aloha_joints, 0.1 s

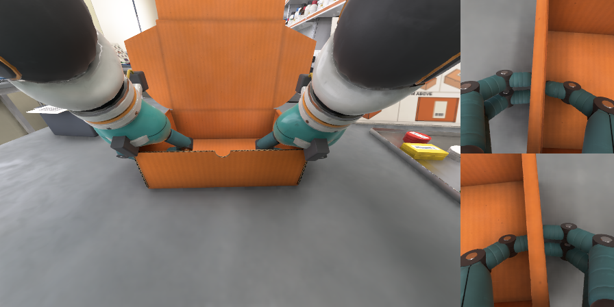R joints 105 47 -113 126 -141 68 32, 453 -108 11, 58 0 -82, -1 -100 -1, 5, tips 0 -10 129, 12 11 130, -12 12 130. L joints 82 54 -88 128 -144 82 14, 450 131 15, 57 3 -82, 4 -100 0, 11, tips 0 16 129, 12 -12 128, -12 -12 128. Torso joints 471. Base. Head 0 34. Camera 195 -1 190, 83 0 -56, 0 -100 0
[1.430, 0.947, -1.529, 2.242, -2.508, 1.429, 0.239, 0.08, 0.000, 0.016, 0.129, 0.012, -0.012, 0.128, -0.012, -0.012, 0.128, 1.826, 0.817, -1.967, 2.199, -2.459, 1.194, 0.552, 0.04, 0.000, -0.010, 0.129, 0.012, 0.011, 0.130, -0.012, 0.012, 0.130, 0.471, 0.000, 0.000, 0.000, -0.001, 0.600]

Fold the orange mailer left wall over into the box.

[1.421, 0.959, -1.535, 2.243, -2.529, 1.415, 0.236, 0.00, 0.000, 0.002, 0.121, 0.012, -0.004, 0.125, -0.012, -0.003, 0.125, 1.815, 0.815, -1.973, 2.206, -2.495, 1.212, 0.571, 0.00, 0.000, -0.002, 0.124, 0.012, 0.004, 0.127, -0.012, 0.005, 0.127, 0.471, 0.000, 0.000, 0.000, 0.001, 0.599]
